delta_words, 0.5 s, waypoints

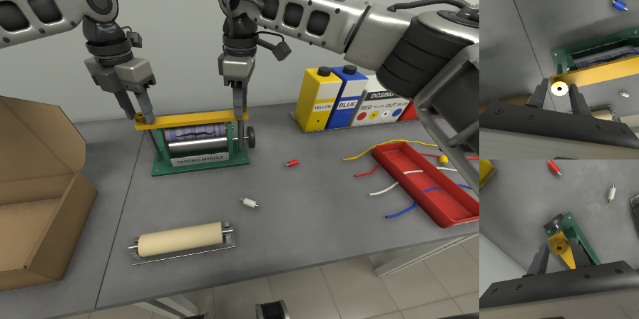R 2 245 420, 0 100 0, -20 0 -98, 41. L -230 245 379, 0 100 0, 95 0 -31, 41. Base. Head -8 46. Camera 403, 0 72 69, 100 0 0

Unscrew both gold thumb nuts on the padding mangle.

R right 1 cw 68 L right 0 cw 68 open 1
